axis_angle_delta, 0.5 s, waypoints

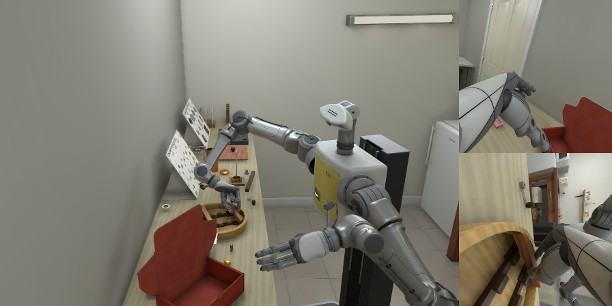R 442 -239 51, -12 70 -70, -99 -15 2, 7, tips 16 34 134, 17 65 135, 7 48 68, -11 47 60. L 479 433 309, 70 -51 -50, -69 -67 -28, 104, tips 9 10 133, 25 -112 135, 6 -113 135, -11 -113 131. Base. Camera 752 1268 948, -18 -91 -37, -98 20 -2

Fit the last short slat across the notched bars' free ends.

right position: -0.4 -0.1 -0.7; rotation: -0.11 0.99 0.00 2.4; gripper: 0.0; thumb: 0.0 1.4 -0.4; index: 0.2 -1.2 -0.4; middle: 0.0 0.0 0.0; ring: 0.0 -0.1 0.0
left position: 0.0 0.0 0.0; rotation: 0.20 -0.92 -0.33 0.1
base: 0.0 0.0 0.0
